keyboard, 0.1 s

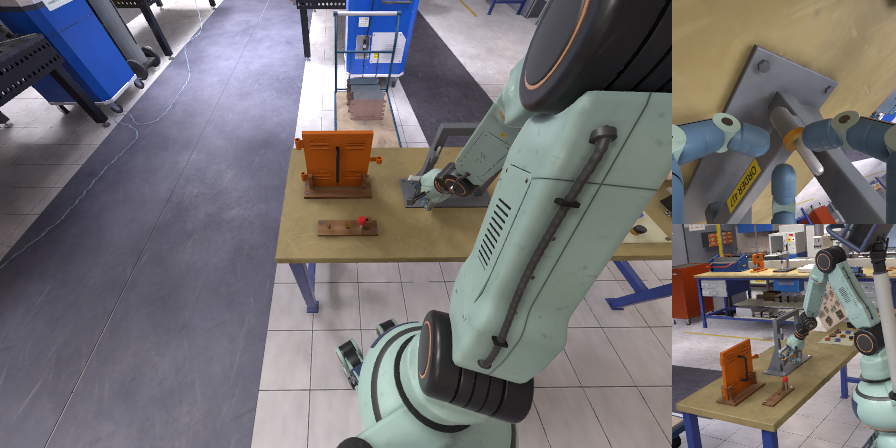R 284 568 502, 0 83 55, -1 -55 83, 27, tips 0 -19 129, 19 11 133, -20 11 133. Base. Camera 658, 0 84 55, 100 0 0

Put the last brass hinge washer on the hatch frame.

> a5 r5 s15 z2
